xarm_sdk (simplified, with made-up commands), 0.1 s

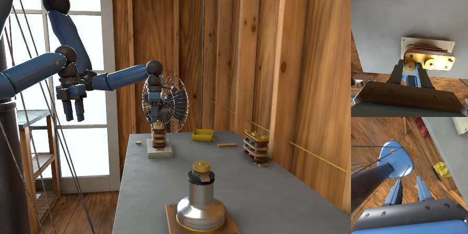R 197 -89 1033, 6 6 -100, 90 -43 3, 38. L 504 70 987, 0 0 -100, -11 -99 0, 34. Base. Camera 440 -1072 1227, 13 97 -20, 99 -14 0
right.set_servo_cartesian([197.3, -89.3, 1033.4, 178.4, -4.5, 64.6])
right.set_gripper_position(348)
left.set_servo_cartesian([503.7, 70.0, 987.5, 179.8, 0.0, -6.4])
left.set_gripper_position(304)
base.move(0.0, 0.0, 0.0)

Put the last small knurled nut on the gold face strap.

right.set_servo_cartesian([197.4, -89.1, 1033.4, 178.4, -4.5, 64.6])
left.set_servo_cartesian([503.8, 69.9, 989.9, 179.8, -0.1, -6.4])
base.move(-0.1, 0.1, 0.0)
